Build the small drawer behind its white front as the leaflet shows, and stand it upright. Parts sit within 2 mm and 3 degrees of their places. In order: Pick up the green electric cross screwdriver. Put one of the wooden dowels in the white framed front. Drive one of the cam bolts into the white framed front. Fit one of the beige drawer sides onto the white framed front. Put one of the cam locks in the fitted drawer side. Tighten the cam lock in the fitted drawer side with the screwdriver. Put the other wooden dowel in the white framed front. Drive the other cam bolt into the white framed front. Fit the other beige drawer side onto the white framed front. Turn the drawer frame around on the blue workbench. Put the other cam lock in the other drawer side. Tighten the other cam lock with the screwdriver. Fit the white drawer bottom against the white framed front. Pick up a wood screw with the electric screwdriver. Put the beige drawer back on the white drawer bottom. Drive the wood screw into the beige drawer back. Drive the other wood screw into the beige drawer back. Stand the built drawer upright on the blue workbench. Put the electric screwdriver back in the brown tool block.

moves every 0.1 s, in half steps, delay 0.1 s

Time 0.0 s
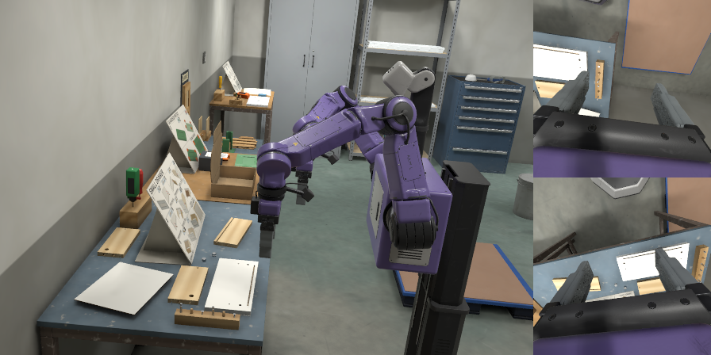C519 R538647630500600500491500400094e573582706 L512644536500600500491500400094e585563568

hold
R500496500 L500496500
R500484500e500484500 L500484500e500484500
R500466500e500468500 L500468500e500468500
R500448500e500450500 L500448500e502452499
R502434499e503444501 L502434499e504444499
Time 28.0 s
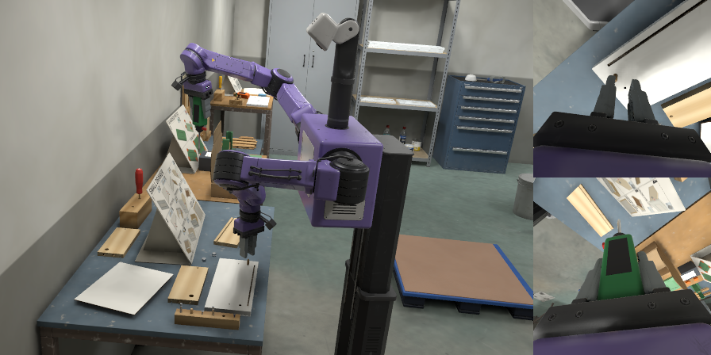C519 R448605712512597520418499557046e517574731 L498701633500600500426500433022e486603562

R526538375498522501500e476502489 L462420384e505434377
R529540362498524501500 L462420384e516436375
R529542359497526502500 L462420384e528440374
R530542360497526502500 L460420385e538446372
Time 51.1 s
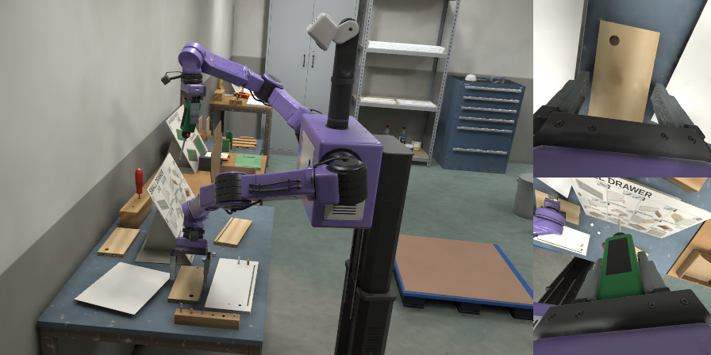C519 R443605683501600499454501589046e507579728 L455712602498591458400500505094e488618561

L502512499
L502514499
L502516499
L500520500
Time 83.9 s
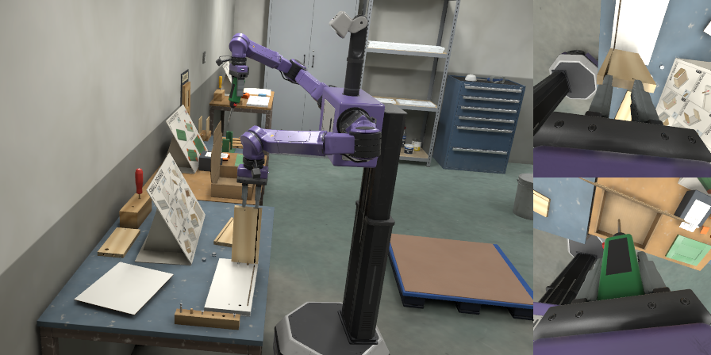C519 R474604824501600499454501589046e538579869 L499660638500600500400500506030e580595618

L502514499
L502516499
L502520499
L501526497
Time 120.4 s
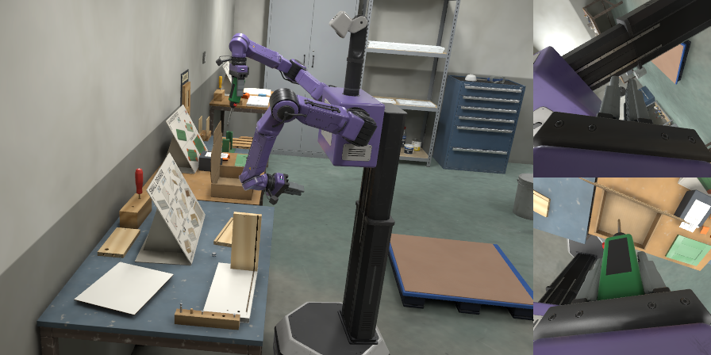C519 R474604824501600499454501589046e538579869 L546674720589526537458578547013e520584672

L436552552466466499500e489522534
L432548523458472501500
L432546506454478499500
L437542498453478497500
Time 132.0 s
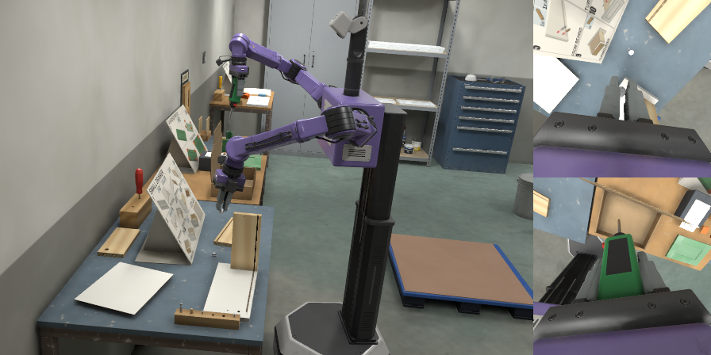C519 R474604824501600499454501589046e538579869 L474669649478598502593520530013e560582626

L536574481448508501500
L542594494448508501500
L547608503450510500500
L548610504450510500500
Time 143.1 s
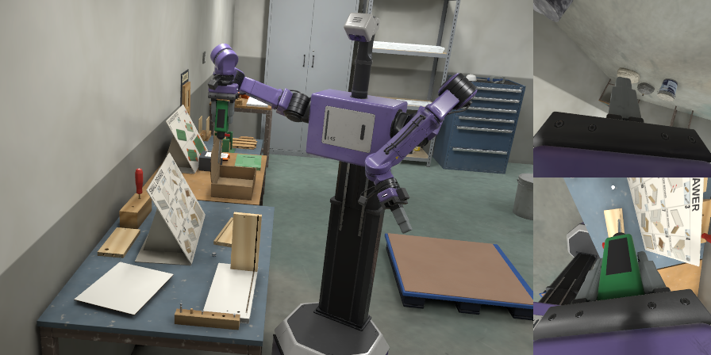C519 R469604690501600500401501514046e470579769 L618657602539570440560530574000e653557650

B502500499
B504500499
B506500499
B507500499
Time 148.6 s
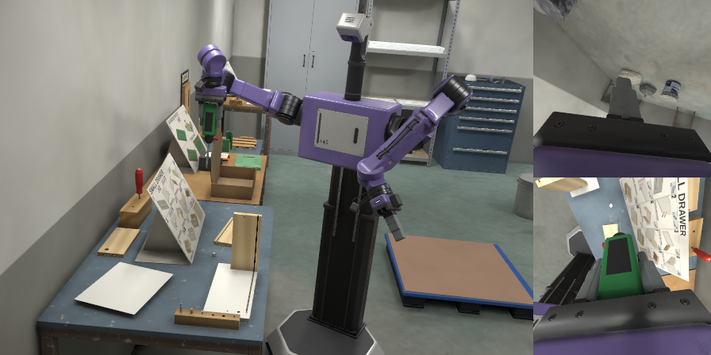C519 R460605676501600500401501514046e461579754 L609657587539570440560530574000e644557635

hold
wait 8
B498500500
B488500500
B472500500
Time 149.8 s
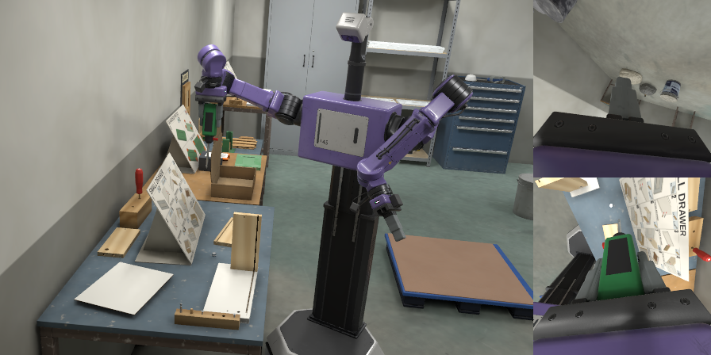C519 R460605676502600500401501514046e461579754 L609657587539570440560530574000e644557635

B457500501
B453500501
B460500501
B476500500
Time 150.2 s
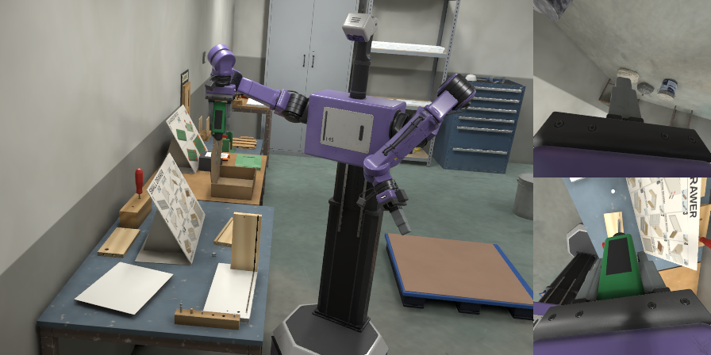C519 R469604690501600500401501514046e468579766 L618656602539570440560530574000e651557647

B491500505
B500500517
B501500535
R505496497 L504500499 B501500552
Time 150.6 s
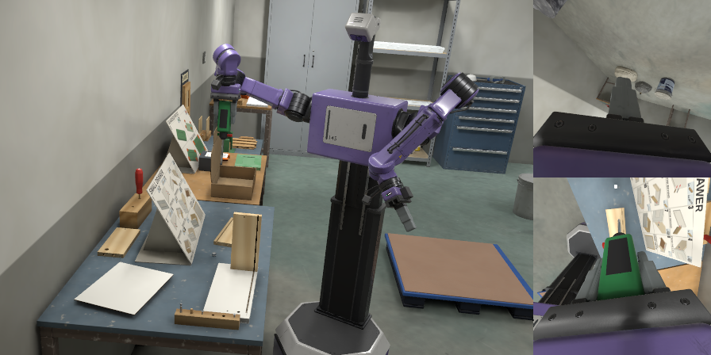C519 R471605689502600500401502511046e471579770 L623657604541570441558530576000e655557653

L513496508 B500500564
R513490506 L513496508 B500500572
B499500576
R498502494 L499502496 B500500574
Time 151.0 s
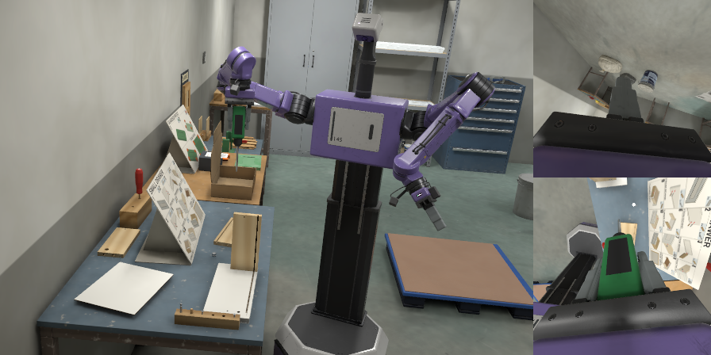C519 R487604668501600500400501493046e470579748 L650657612550570449544530585000e671557663

B500500567
B500500555
L501498504 B500500540
R499496506 B500500521
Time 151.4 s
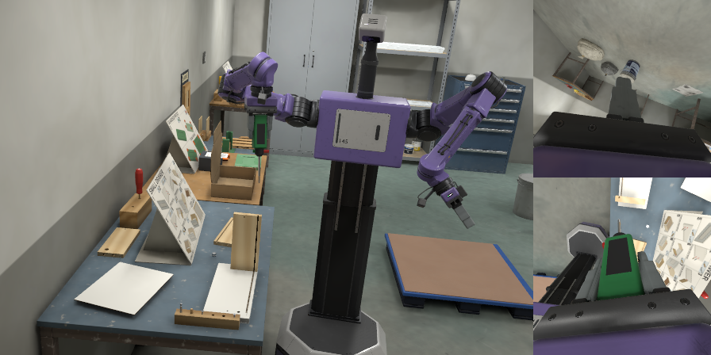C519 R503605648501600501403501476046e474579723 L675657622558570459528530591000e687557678

R495498503 L496498501 B503500504
R489500502 L492498498 B509500489
B520500478
R496500498 B530499466
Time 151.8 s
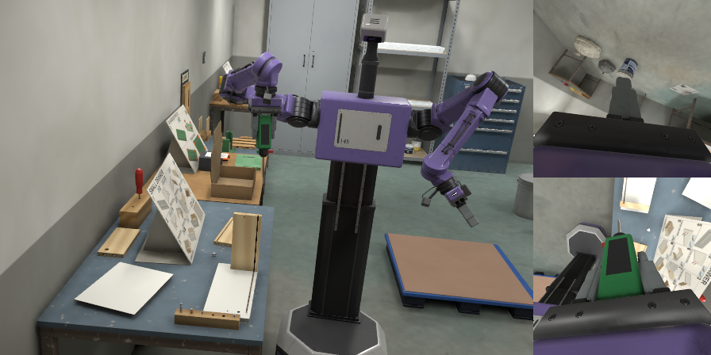C519 R504604646501600500403501475046e475579718 L675657621559570459528530591000e689557679

L497504492 B540498456
R498500494 B548498447
R496500498 B557497441
B563496433
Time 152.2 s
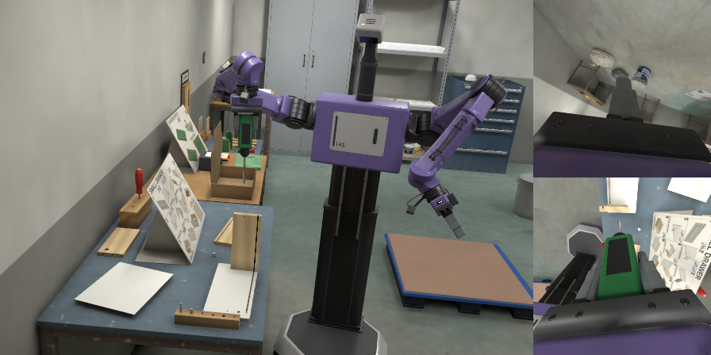C519 R488604643501600500401501487046e469579719 L655657596553570452539530587000e677557655

R496500501 B569495425
R496500501 L494500499 B572495423
B575495421
B576494419
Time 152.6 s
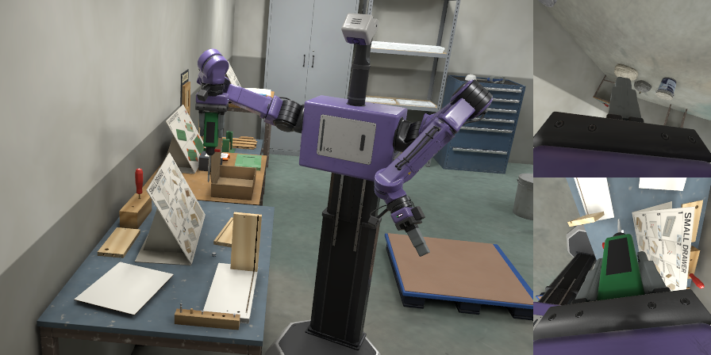C519 R461605642501600500400501508046e459579720 L615657562542570442556530577000e650557617

B575494418
L499498503 B573494421
B570495427
B565495432
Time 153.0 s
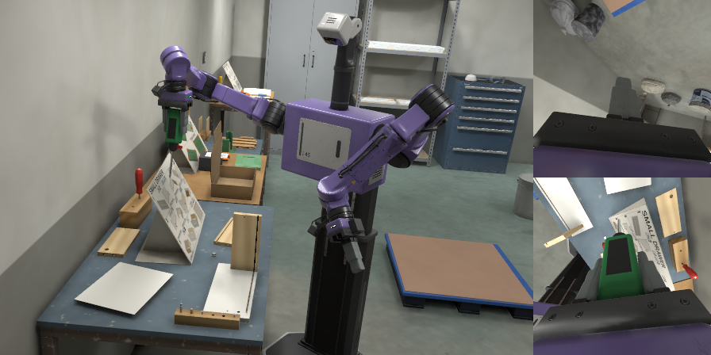C519 R432605647502600500405501530046e448579724 L564657535529570434572530563000e611557580

L504498502 B559496438
B551497446
B543498456
R506496501 B533498465
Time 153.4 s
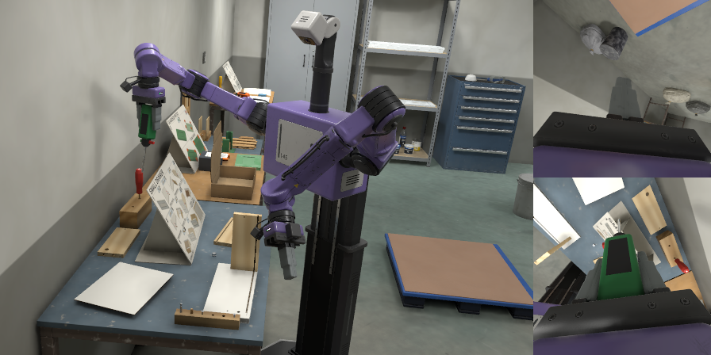C519 R412605655502600500411502546046e439579729 L523657522518570431581530550000e575557558

L507496503 B524499475
L508498502 B513499487
R507494500 L510498501
hold
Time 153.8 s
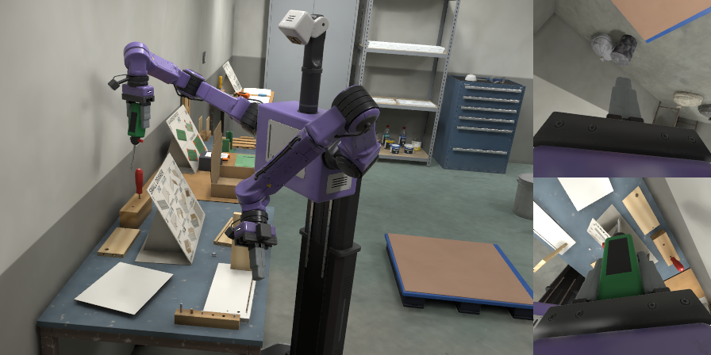C519 R404605658502600500414502551046e436579731 L508657519513570430584530546000e559557550

hold
R503496501
hold
hold
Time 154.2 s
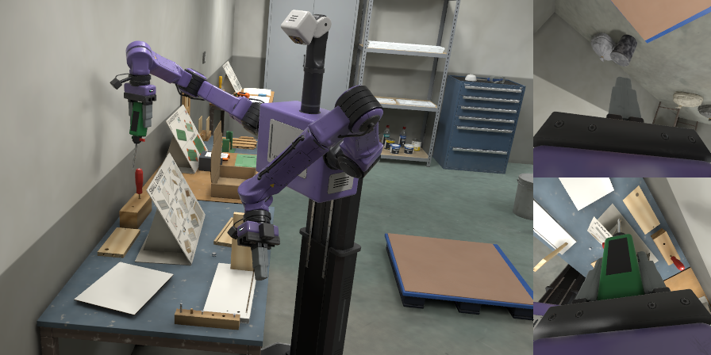C519 R405604658501600500414501551046e436579730 L509657520513570430584530545000e559557550

hold
hold
hold
hold
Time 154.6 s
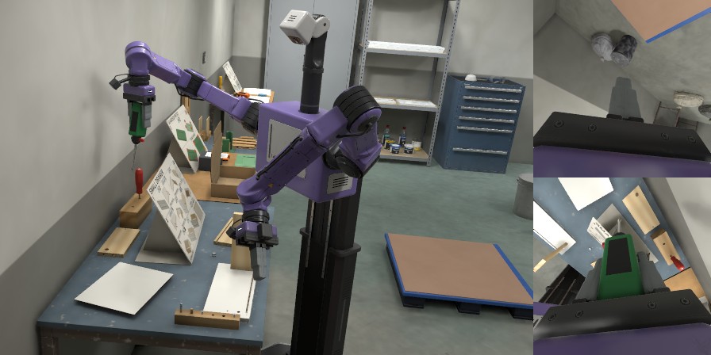C519 R405605659501600500414501551046e436579731 L509657519513570430584530545000e559557550

hold
L494514520504488509500
L490526540510478519500
L485538558513468527500
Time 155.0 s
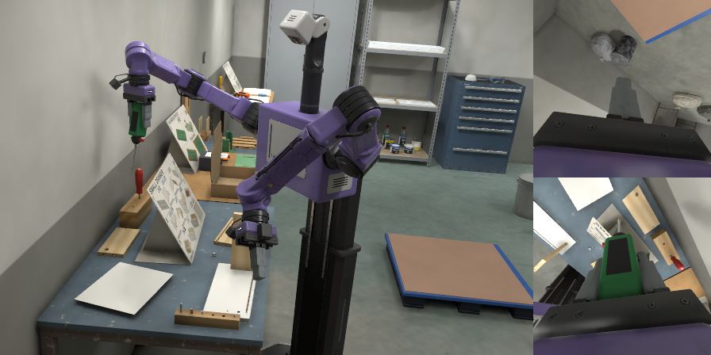C519 R405605659501600500414501551046e436579731 L508658521513571430582532547000e558558550

L483540561515466531500
L481542563515464531500
L480542564516464532500
L480542564515464531500
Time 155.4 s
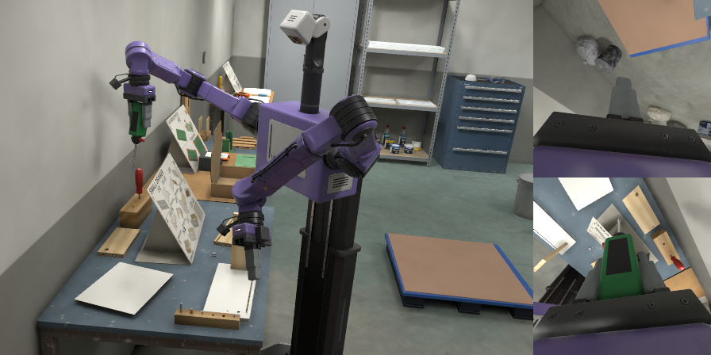C519 R405605659501600500414501551046e436579731 L505664531513578439565539565000e556563547

L480542564517464530500
L482542564516464528500
L482542564518462527500
L482542564516460525500
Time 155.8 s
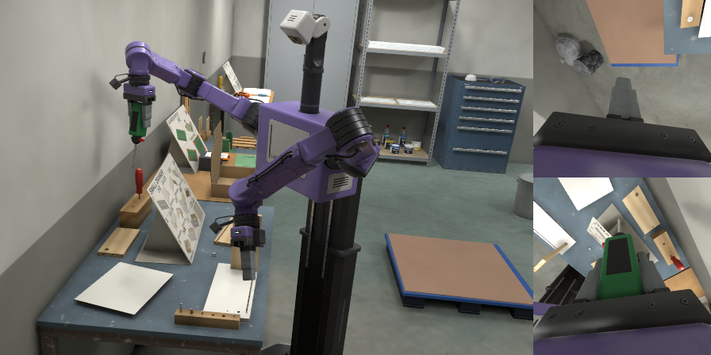C519 R405605659501600500414501551046e436579731 L502671541511585449544542579000e554569544

L480540564516460525500
L480540564516460525500
L480540564517460522500
L481540565517460522500
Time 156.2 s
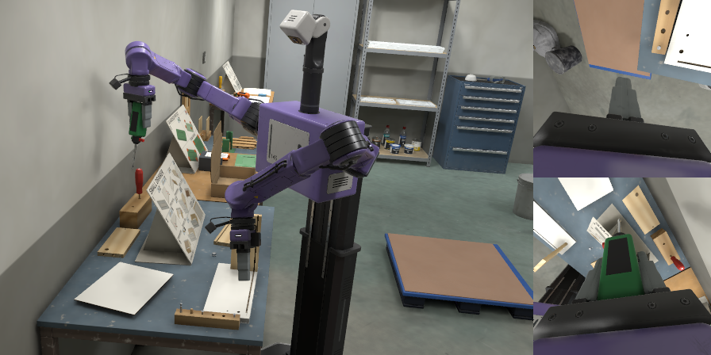C519 R405605659501600500414501551046e436579731 L498678551510591459519539590000e551576542

L481540565518458520500
L481540565518458520500
L480540564519458518500
L480540564518458517500
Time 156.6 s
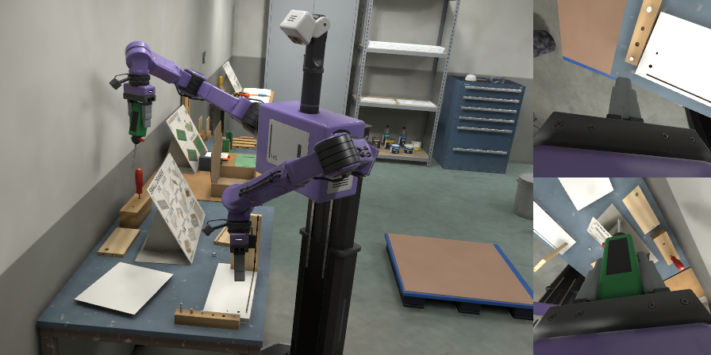C519 R405605659501600500414501551046e436579731 L495684562508595470493531595000e548583540

L481540565518458517500
L481540565519456514500
L481540565519456514500
L481538565519456511500
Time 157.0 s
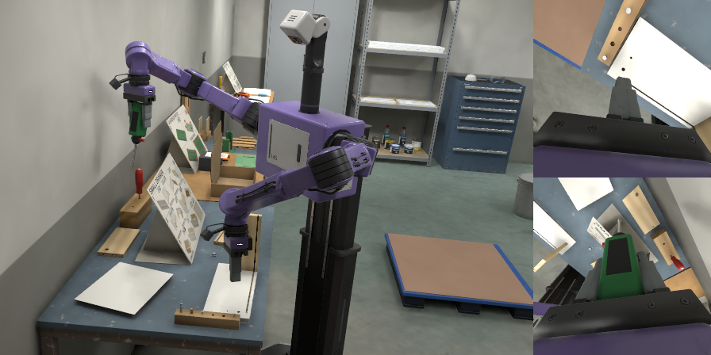C519 R405605659501600500414501551046e436579731 L492691572506598481468520593000e545591539

L481538565519456511500
L480538564521456510500
L481540563519456511500
L484552551515464509500
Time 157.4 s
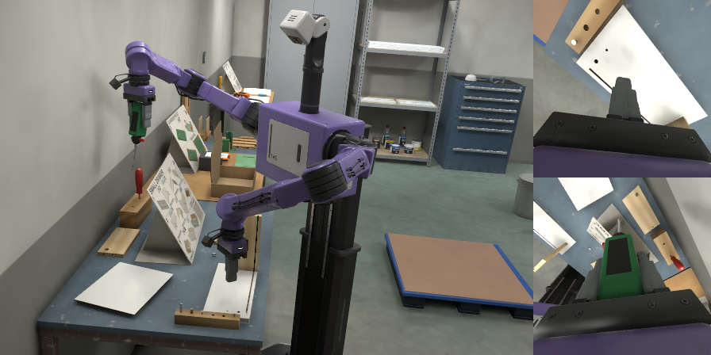C519 R405605659501600500414501551046e436579731 L488697583503600493445508583000e543600540

L488560539512474507500
L494548523508484504500
L498528511
hold
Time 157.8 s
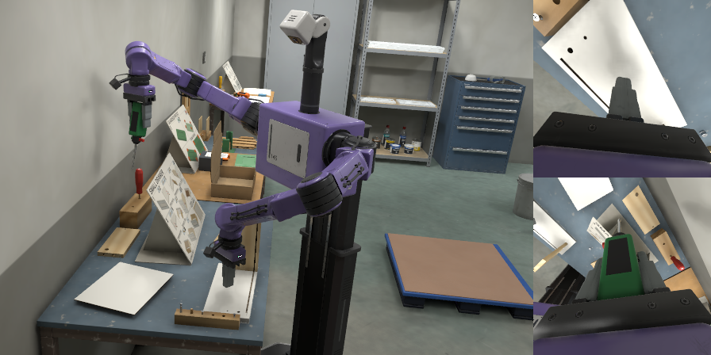C519 R405605659501600500414501551046e436579731 L486706589500600500433501574000e541608541

hold
hold
hold
L500512500
L502524499
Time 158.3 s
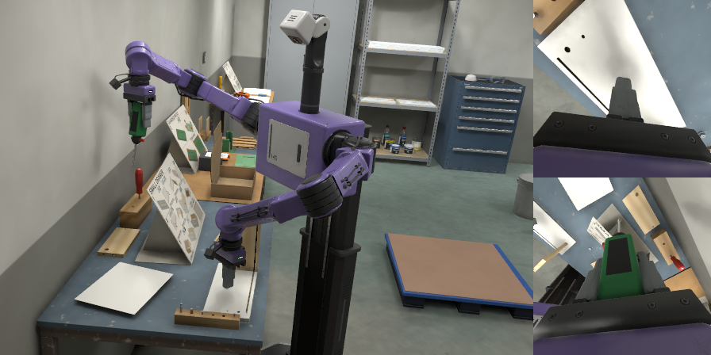C519 R405605659501600500414501551046e436579731 L486706589500600500432500573000e541609541

L502536499
L503538501
L502528499500502500500
hold
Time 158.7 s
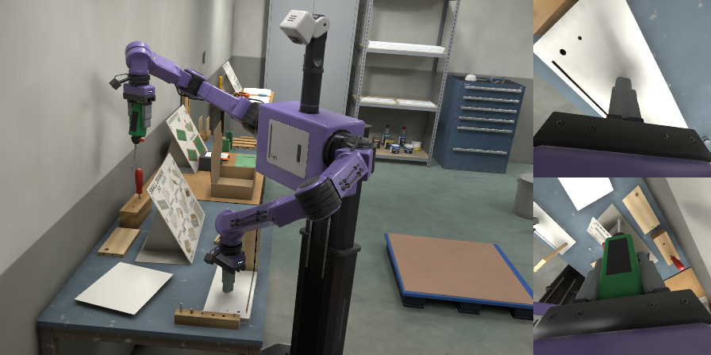C519 R405605659501600500414501551046e436579731 L486711589500600500432500573000e540612542

L500508500
L500506500500500500500
L500510500
L500510500
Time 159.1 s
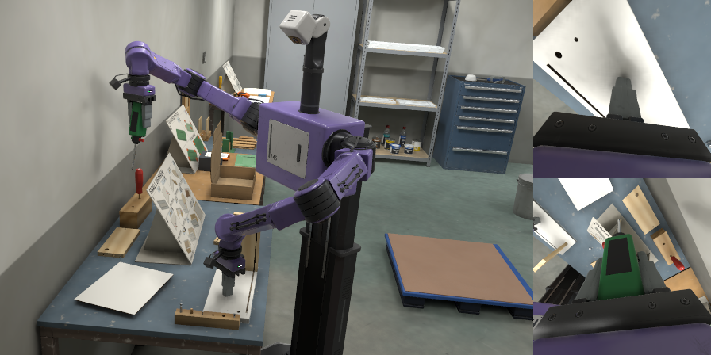C519 R405605659501600500414501551046e436579731 L486713589500600500433500574000e540613542

L501512502
L501514502
L501518502
L501522502
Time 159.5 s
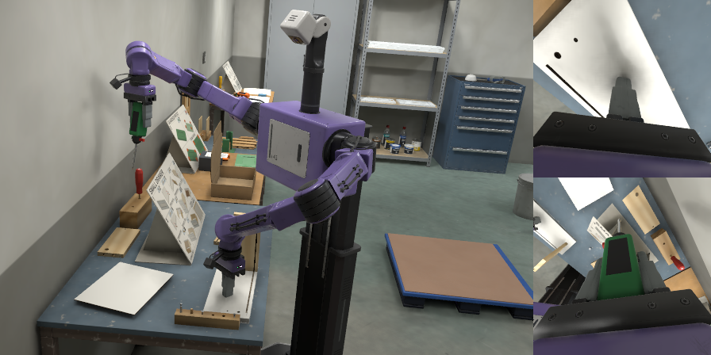C519 R405604659501600500414501551046e436579731 L486714589500600500433500574000e539614542

L501526502
L501530502
hold
hold
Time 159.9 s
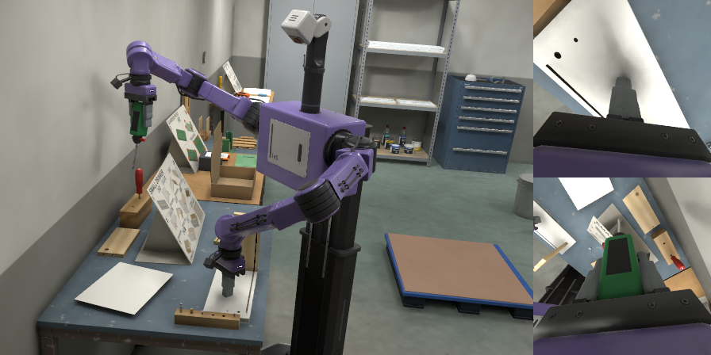C519 R406604659501600499414501551046e436579731 L486714589500600500433500574000e539614542

hold
R482498512510502512500
R468498528519504526500
R457494540527504537500
R455492541529504541500
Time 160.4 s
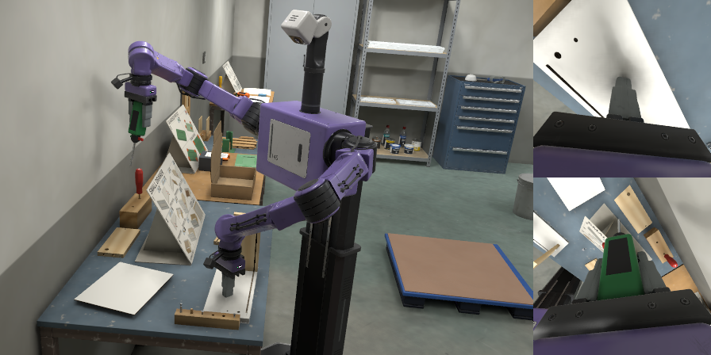C519 R404604662493600505415492552046e436578731 L486714589500600500433500574000e539614542

R464486529527506545500
R473478513525506546500
R484472494519506547500
R495466477516506549500
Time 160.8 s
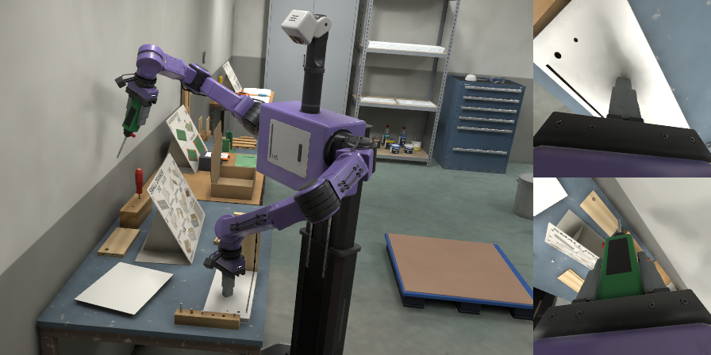C519 R399602667470593520422464551046e439575732 L486714589500600500433500574000e539614542

R512468449509504549500
R529472424501502549500
R546482398493500548500
R555494383486496548500
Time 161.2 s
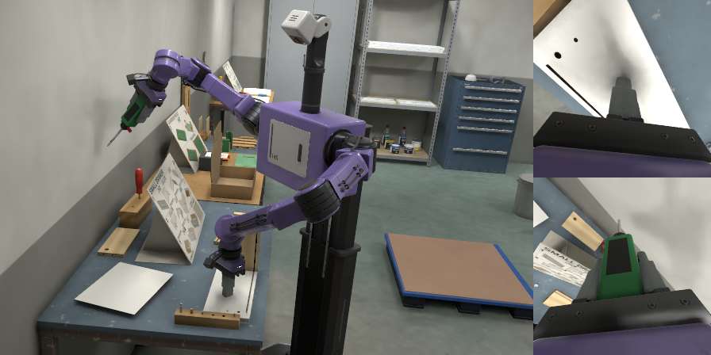C519 R401597659446580525437442551046e439569728 L486714589500600500433500574000e539614542

R561512374481492544500e481492417
R563528370477488541500
R561548371474486536500
R558562373471484533500
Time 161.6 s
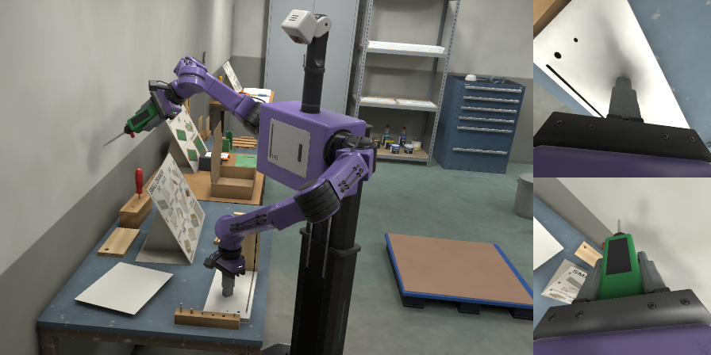C519 R412598640427566515451433555046e437567715 L486714589500600500433500574000e539614542

R551576378469480530500
R546588384467476526500
R538596394464474526500
R531602405463472524500
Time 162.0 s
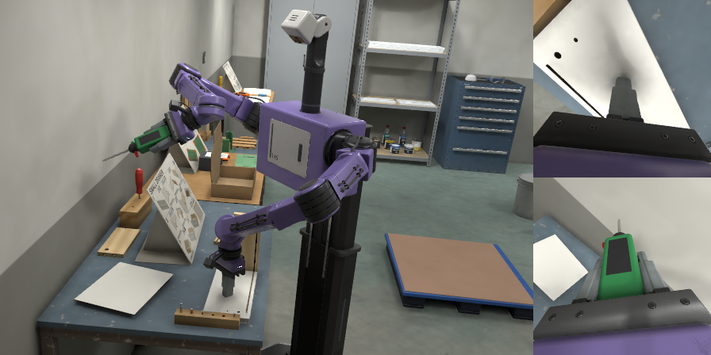C519 R421610621415553497456434562046e434571700 L486714589500600500433500574000e539614542

R523606418464472526500e478578452
R517606431466470525500
R512606449466470525500
R508602468466470525500
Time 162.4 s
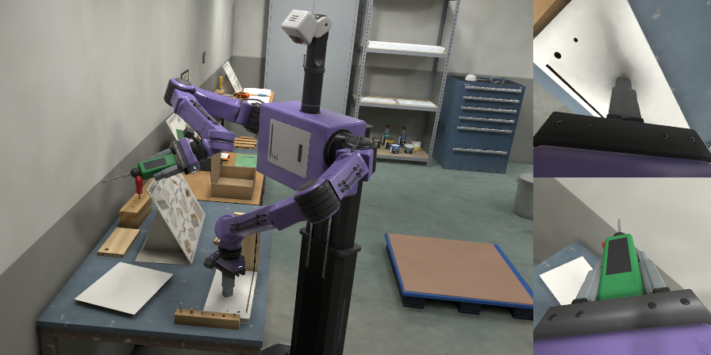C519 R425626608411538474456441567046e431582691 L486714589500600500433500574000e539614542

R507600488467468526500
R508596504469468525500
R512592526469468525500
R518588546468468524500
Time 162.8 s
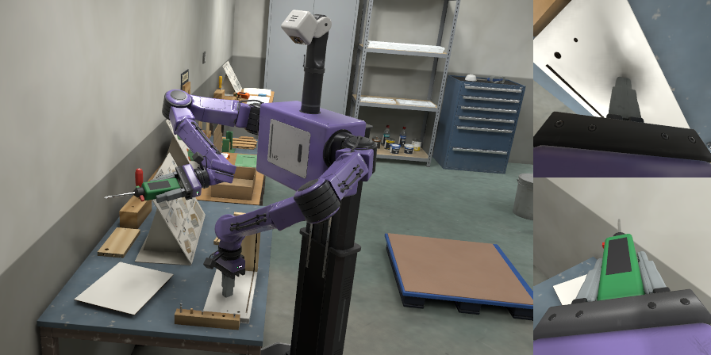C519 R427642606413517454452447570046e429593689 L486714589500600500433500574000e539614542

R528584568467468519500e493554529
R533580586465468516500e493556536 Le496514505
R541572602465470509500e494560549
R545564612463470503500e496558560
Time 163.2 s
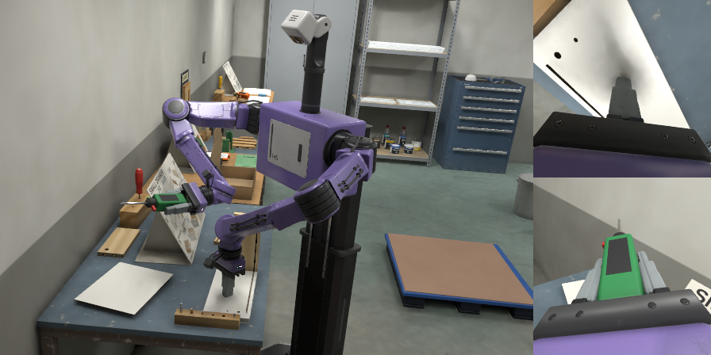C519 R432655617422498437445455570046e427601693 L486714589500600500433500574000e539614542

R551558617465470494500e502562575
R555554620466470489500
R562554620471470481500
R568556615476470475500
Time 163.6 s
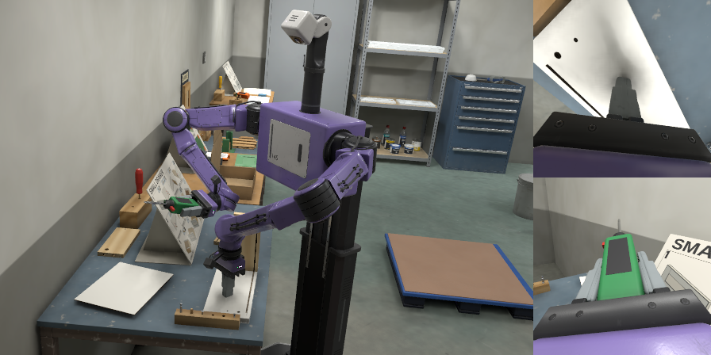C519 R441664636434486426432470567046e427610704 L486714589500600500433500574000e539613542

R576564605486468471500
R583574594494468468500
R589584585503464472500
R595590576511462473500
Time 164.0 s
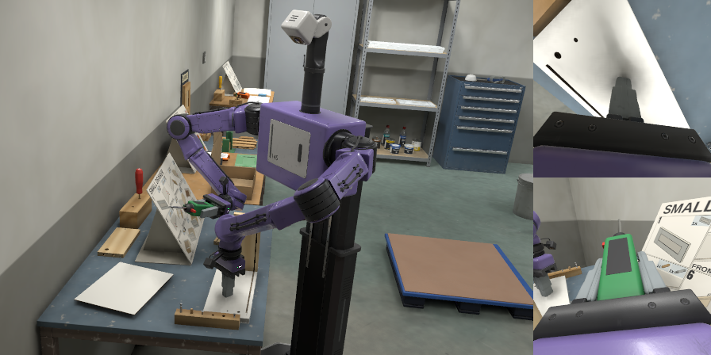C519 R454675654446489417418487555046e429618715 L486714589500600500433500574000e539614542

R601592570519460478500
R604592568526460481500
R606592567530460483500
R607592568531460485500e520562458
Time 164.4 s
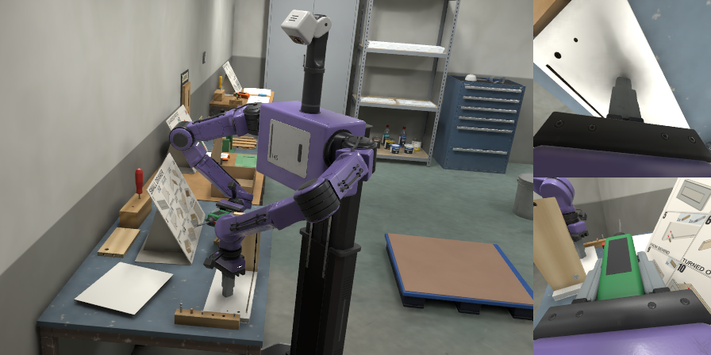C519 R471689666465504406406494535046e431626715 L486714589500600500433500574000e539614542

R609592567531460485500e526568452
R604588561529462486500
R580570524524470489500
R552548485517478493500
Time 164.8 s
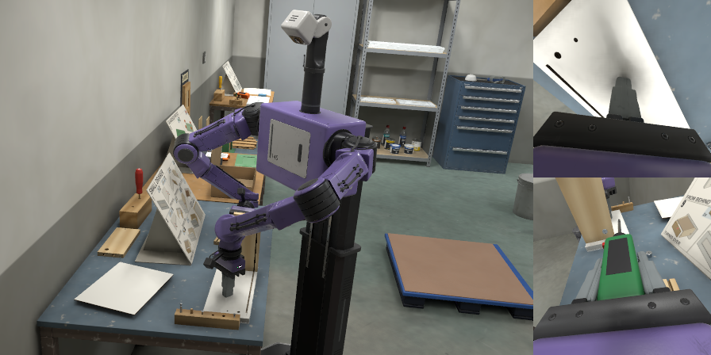C519 R489704677487521403401499513046e435636708 L486714589500600500433500574000e539614542

R524526467
hold
hold
hold
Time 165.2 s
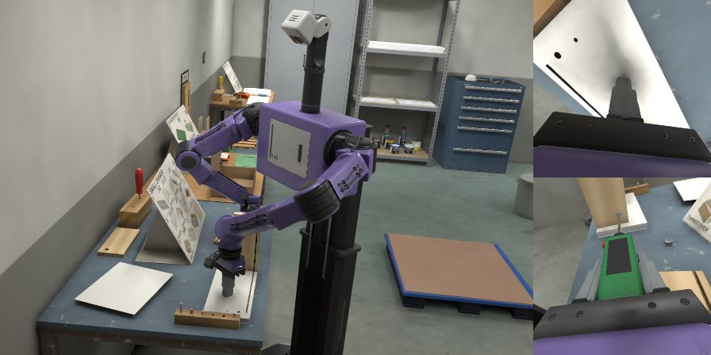C519 R494708674494527404400500506046e437641700 L486714589500600500433500574000e539613542

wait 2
R495500496
R492500496
R491502494
hold
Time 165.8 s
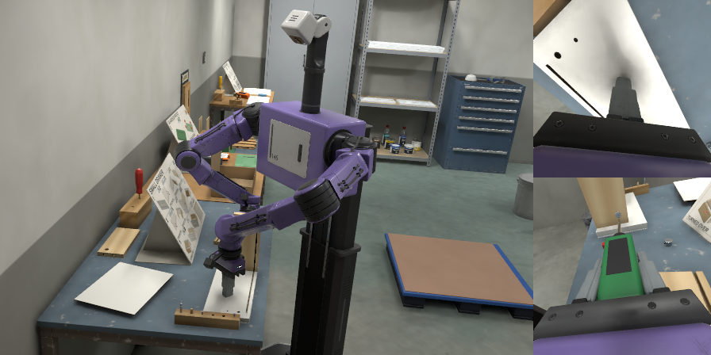C519 R494708673494527404400500506046e437641699 L486714589500600500433500574000e539614542

hold
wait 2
R499496484
R501494473
R500494471
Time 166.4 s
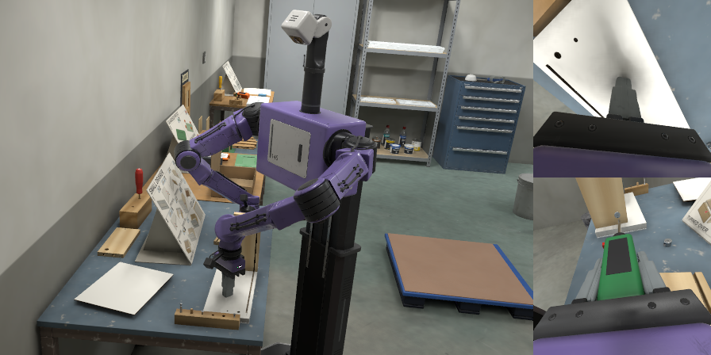C519 R493709673494527404400500506046e437640699 L486714589500600500433500574000e539614542

R500498481
hold
hold
hold
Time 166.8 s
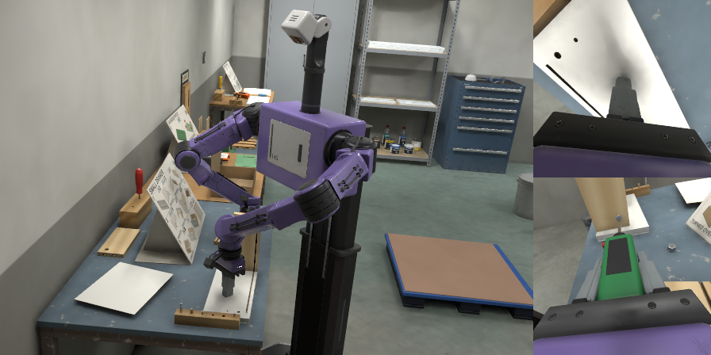C519 R494708669494527404400500506046e437640696 L486714589500600500433500574000e539614542

hold
R496500493
R495500489
R495500484
R495500482
